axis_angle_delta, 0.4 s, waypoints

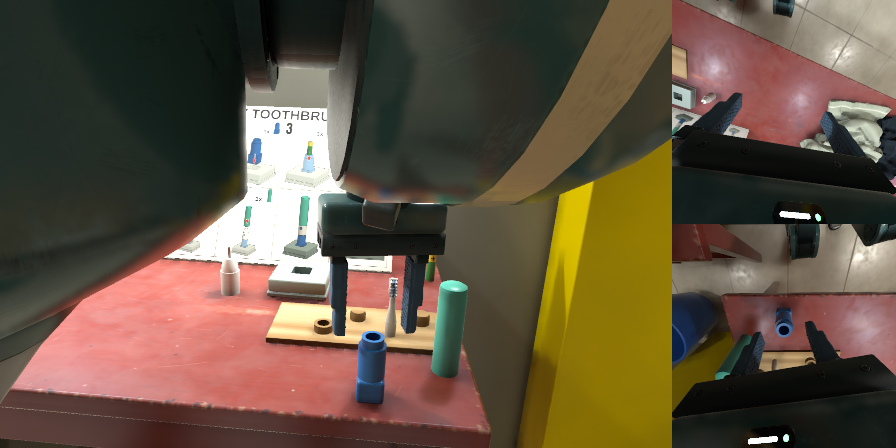R 305 -237 88, -1 0 -100, -7 100 0, 58. L 399 196 294, 0 0 -100, 0 100 0, 110. Base. Camera -99 -166 301, 96 -7 -28, -6 -100 3

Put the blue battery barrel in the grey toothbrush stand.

right position: -0.1 0.0 -4.4; gripper: 4.4
left position: 0.0 0.0 0.0
base: 0.0 0.0 0.0
